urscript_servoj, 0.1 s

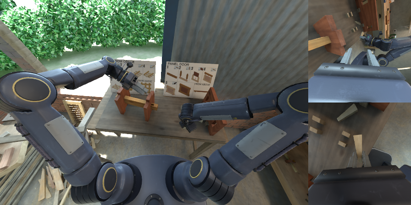R joints 31 28 49 134 108 -59 138, 339 -220 101, 14 -23 -96, -91 -40 -3, 16. L joints 4 30 15 84 27 78 149, 462 47 303, -23 -77 -59, -46 -45 77, 46. Torso joints 562. Base. Camera 49 -2 720, 62 -1 -78, -2 -100 0
servoj([0.5376, 0.4809, 0.8561, 2.3414, 1.8857, -1.0370, 2.4022]) # right
rq_move(218) # right
servoj([0.0771, 0.5322, 0.2550, 1.4586, 0.4634, 1.3642, 2.5939]) # left
rq_move(148) # left
set_torso([0.562])
set_base([0.000, 0.000, 0.0000])

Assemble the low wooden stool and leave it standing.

servoj([0.4685, 0.4231, 0.9469, 2.3087, 1.9255, -1.1274, 2.3136]) # right
rq_move(255) # right
servoj([0.0759, 0.5309, 0.2551, 1.4557, 0.4634, 1.3666, 2.5969]) # left
set_torso([0.561])
set_base([0.000, 0.000, -0.0001])
